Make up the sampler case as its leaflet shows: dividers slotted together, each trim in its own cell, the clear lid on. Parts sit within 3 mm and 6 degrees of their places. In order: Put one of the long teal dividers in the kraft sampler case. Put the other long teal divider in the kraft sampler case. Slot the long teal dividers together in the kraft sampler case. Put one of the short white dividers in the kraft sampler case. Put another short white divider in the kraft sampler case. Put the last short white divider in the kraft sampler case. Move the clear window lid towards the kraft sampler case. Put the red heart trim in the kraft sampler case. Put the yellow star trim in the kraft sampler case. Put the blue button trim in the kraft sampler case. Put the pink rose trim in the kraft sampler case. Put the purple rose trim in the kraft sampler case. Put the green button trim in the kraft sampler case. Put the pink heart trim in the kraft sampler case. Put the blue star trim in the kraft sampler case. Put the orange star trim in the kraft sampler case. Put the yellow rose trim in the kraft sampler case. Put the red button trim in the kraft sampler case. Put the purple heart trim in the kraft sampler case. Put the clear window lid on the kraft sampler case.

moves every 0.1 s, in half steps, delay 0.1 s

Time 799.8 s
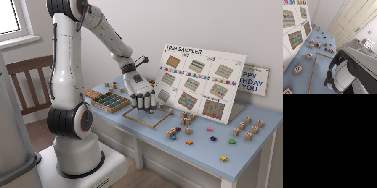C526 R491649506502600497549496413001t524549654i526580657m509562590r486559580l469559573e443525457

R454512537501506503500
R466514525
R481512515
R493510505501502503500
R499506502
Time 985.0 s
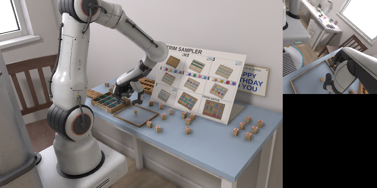C526 R478647517497600501406497533015t524541655i525592657m509561605r486557594l469555584e455525450

R524522483500512500500
R511512492
R504502497499502497500
hold
hold
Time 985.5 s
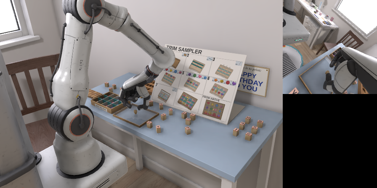C526 R481650515497600501408497539015t524541655i525592657m509561605r486557594l469555584e456525449

hold
hold
R498500499
R497500501
hold
hold
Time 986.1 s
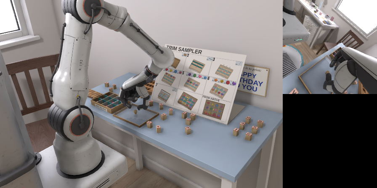C526 R481650515497600501408497539015t524541655i525592657m509561605r486557594l469555584e456525450

R501498498
hold
R501504498
R501512498502498501500
R502518496
R502518496
R501516498
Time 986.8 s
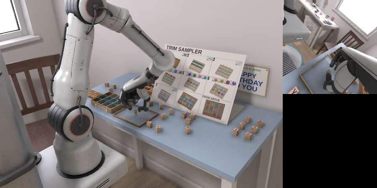C526 R481654515496600502408496538015t524541655i525592657m509561605r486557594l469555584e458526451

R500510500
R498506499
R499502497500500500500
hold
hold
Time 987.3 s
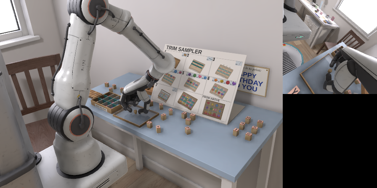C526 R481656515497600502408496538015t524541655i525592657m509561605r486557594l469555584e459527452

hold
Rt500505500i501494500
hold
Ri500494500
Rt500502500i500494500
Rt500502500i500494500
Rt500503499i501494499
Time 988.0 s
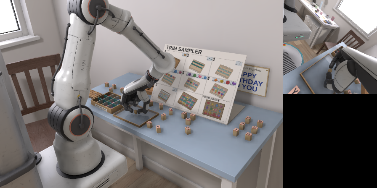C526 R481656515497600502408496538005t525546655i525584658m509561605r486557594l469555584e459527452

Rt500504500i501494499
Rt500499500i500498499
Rt500501499i500497498m500501499r500500499l501501499
Rt501504497i501495497m500500496r500500496l501501497
Rt501506497i501494497m500500495l501501496
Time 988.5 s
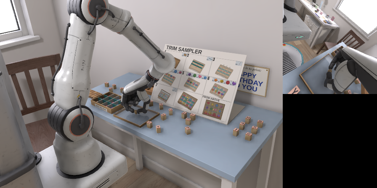C526 R481656515497600502408496538002t525548654i526580657m509562603r486557592l470556583e459527452

Rm500500495r500500496l501501496
R498494499t500506498i501494498m500500495r500500496l501501496
R498492499m500500496r500500496
R501486498m500500496r499501496l500501497
R501480498m500500496r499501496l500501497
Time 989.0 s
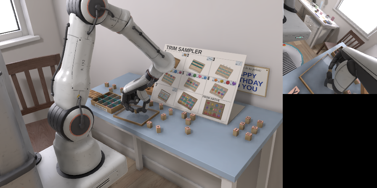C526 R481654515497600502408496538001t524548654i526579657m509562595r486557585l470558577e458526451

R501472498t501506498m500500496r500501496l500501497
R498468499m500501496r500501496l500501497
R493464505
R486462513m500502498r499502498l500501498
R471464530498502499500
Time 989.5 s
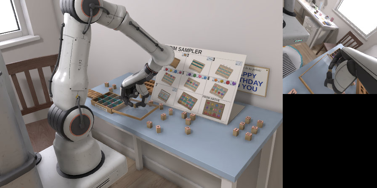C526 R480645516497600502408496538002t524548654i526579657m509563590r486559580l469559573e454524448

R453470548
R434478567498502499500m500500499r500502499
R423488579497502501500
R417498585
R417504585501502503500
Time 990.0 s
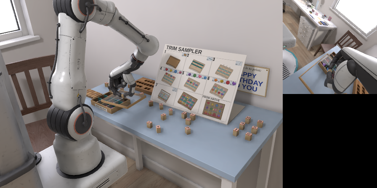C526 R460641537498600498408499540002t524548654i526579657m509564589r486561579l469559572e450525453

R427508570
R444512556504502502500
R463518537504502502500
R477520522
R491514509
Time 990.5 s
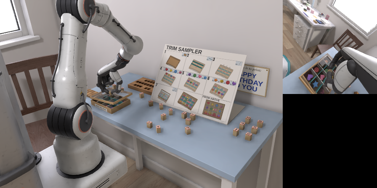C526 R448645549497600497409498541002t524548654i526579657m509564589r486561579l469559572e449527461

R497502501
hold
hold
hold
hold
hold
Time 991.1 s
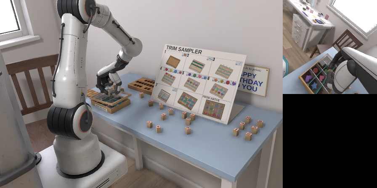C526 R448646550496600499409497541002t524548654i526579657m509564589r486561579l469559572e449527461

R502498496
hold
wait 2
R499500497497504501500
R496504498495510504500
R496508498495512504500
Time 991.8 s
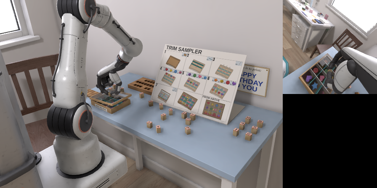C526 R447646549495600497411497545002t524548654i526579657m509564589r486561579l469559572e449528462

R499508497t502506498
R499506497
R501504498502500501500
R502502496
R501500494
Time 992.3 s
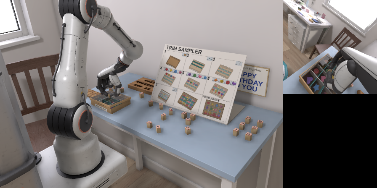C526 R447649549493600496412496547002t525548654i526579657m509564589r486561579l469559572e449528463

R500500491
R501500494505500498500
R501502494507500499500
R500504496507502499500
R501506498507502499500
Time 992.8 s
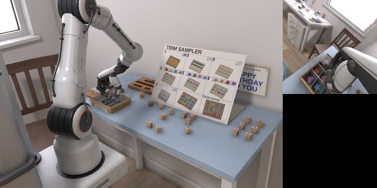C526 R447650549494600501412494547002t525548654i526579657m509564589r486561579l469559572e449527461

R499504497504500500500
R501504498
R501504498
R501504498
hold
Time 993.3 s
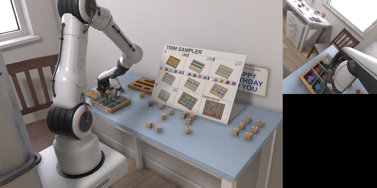C526 R447651549494600503412494547002t525548654i526579657m509564589r486561579l469559572e449527461

hold
R499500497t501505499i500496498
Rt500502499i500498499
Rt500499500i500501500
Rt500499500i500501500
R501500498t500498500i500502500
R501498498t500498500i500502500
R501494498t500495501i499506500m500499502r500499501l500499501
R501488498t500492500i499511499m500499508r500498506l500498505
R501476498t500495500m500499508r500498505l500498504
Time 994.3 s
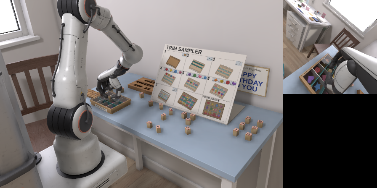C526 R447650549494600502412494547012t524542655i525588657m509563592r486559582l469558574e449527460

R501466498t500499500i499505500m500500509r500498509l501498507
R499464497499500497500m500500508l501500505
R499462497498498495500m500499507r500499506l500500504
R501448498498498495500l500500502
R501434498m500500502r500500503l500500502
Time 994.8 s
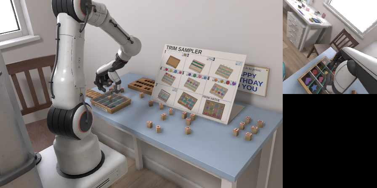C526 R447640548497600502412497547015t524541655i524593657m509561604r486557592l469557581e446525455

R498428499l501500502
R498432499501500503500
R501448498502500505500l501499501
R501464498501500507500
R501482498l500499501
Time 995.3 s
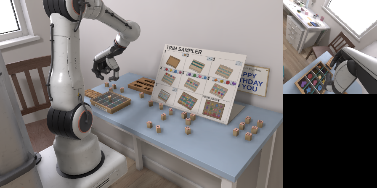C526 R447624548495600503412494547015t524541655i524593657m509562605r486557594l470556584e444523449

hold
hold
hold
hold
hold
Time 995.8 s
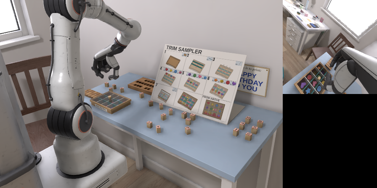C526 R447624549494600503412493547015t524541655i524593657m509562605r486557594l469556584e444523449

hold
hold
hold
hold
hold
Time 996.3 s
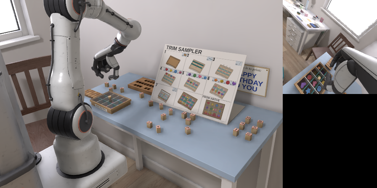C526 R447624549494600503412493547015t524541655i524593657m509562605r486557594l469556584e444523449

done
